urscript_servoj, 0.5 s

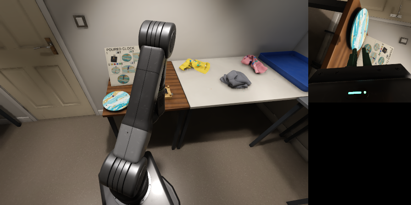R joints 44 54 116 117 62 -95, 477 -119 87, 89 23 -39, 30 34 89, 13. Torso joints 472. Base. Camera -96 -34 714, 62 -28 -73, -41 -91 0
servoj([0.7682, 0.9341, 2.0279, 2.0475, 1.0830, -1.6609])
rq_move(225)
set_torso([0.472])
set_base([0.000, 0.000, 0.0000])

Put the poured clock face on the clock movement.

servoj([0.7759, 1.3288, 1.9417, 2.1129, 1.5603, -1.7308])
